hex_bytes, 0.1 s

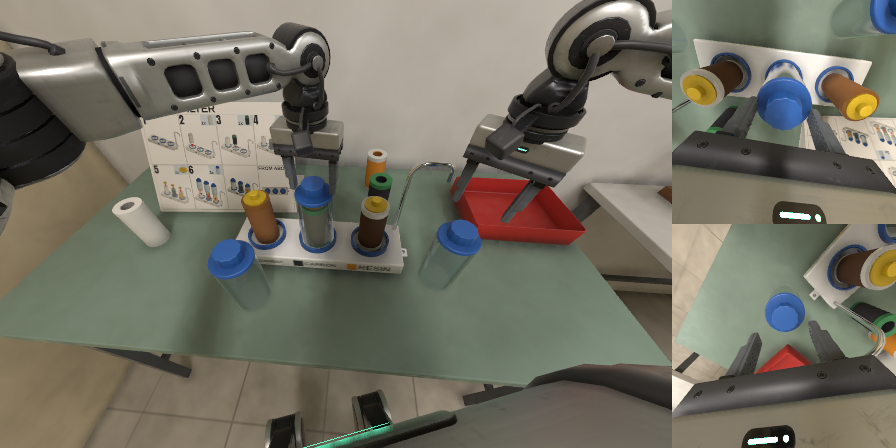R 238 247 269, 0 100 0, -78 0 63, 66. L -46 279 356, 0 100 0, -98 0 20, 70. Base. Head -12 48. Camera 489, 0 74 67, 100 0 0

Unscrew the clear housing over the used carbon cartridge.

8008008008008008006577FF7FF8058007FF78DBAE800800800800800
